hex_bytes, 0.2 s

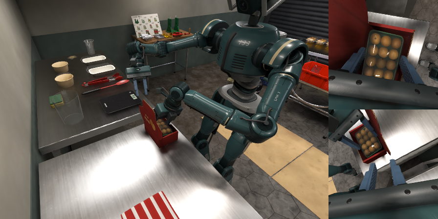R -108 441 715, 15 82 -55, -97 1 -25, 30. L -20 539 612, -37 92 16, 83 25 50, 75. Base. Camera 606, 0 60 80, 100 0 0

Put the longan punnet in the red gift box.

800800800800800800BA67E180E8556D680579C57E800800800
